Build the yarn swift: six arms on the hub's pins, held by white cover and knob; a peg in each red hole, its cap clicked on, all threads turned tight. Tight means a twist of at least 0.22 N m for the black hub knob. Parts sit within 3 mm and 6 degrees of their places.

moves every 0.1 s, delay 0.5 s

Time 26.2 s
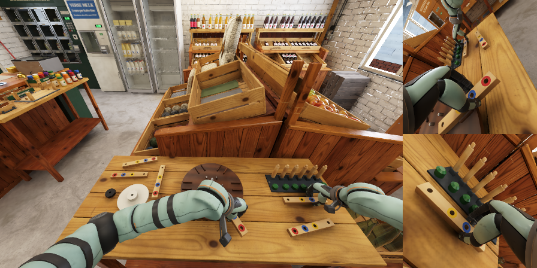C537 R614645330500600500498500600018t512523604i517554605m503554605e636568244 L530630307499600501412500453018t511478604i516447606m503446605e439607287 E501532

R499498499
hold
hold
R499487499500499500500 Lt500486497i501510497m500503499
R499474499500497500500 Lt499500500i500501500m500501500
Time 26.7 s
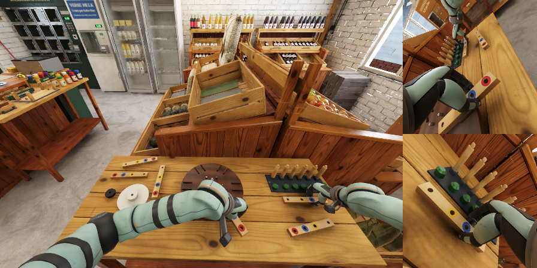C537 R614645330500600500498500600018t513523604i517554605m503554604e636568244 L530630307499600501412500453018t511478604i516447606m503446605e439607287 E501532

R499459499500492500500 Lt500501500i500499500m500499500
R498448499500488500500 L499496499t500501500i499498500m500498500e502502498
R492443502500486500500 L498488499t500501500i499498500m500497500
R483447506500485500500 L494480501500501500500t500502500i499497500m500497500
R466466514500485501500 L481479509500504500500t501507499i500490499m500492500
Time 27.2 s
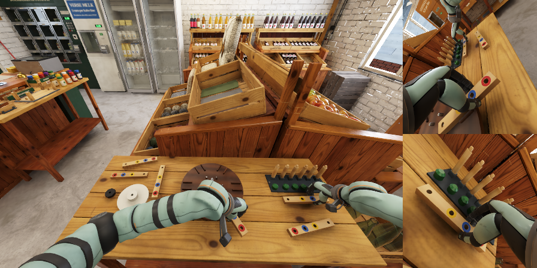C537 R614640330500600500496500600018t513523604i517554605m503554604e636563244 L530630307499600501412500453020t511479605i516447606m503446605e439607287 E501532

R451485521500485501500 L466482517500506500500t501509499i501488499m500490500
R444495525500485500500 L455490522500507500500t501506500i502491499
R443498525500485500500 L450497525499508499500
R443498523500485500500 L449500525499508500500e460493492
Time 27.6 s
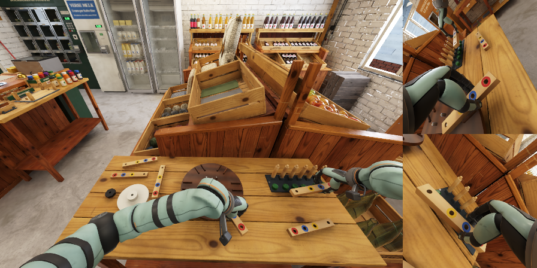C537 R611618332501600500476500597018t513523604i517554605m503554604e636548244 L529626307499600501411500454024t511481605i515444606m503443605e439606288 E501532

R444497522500485500500 L449500525500508500500i501500500e465493490
R445498523501485500500 L449499524500508500500e467491490
R445499523501485501500 L449500525500508500500e471489492
R444499524501485501500 L449501525500508501500e476489493
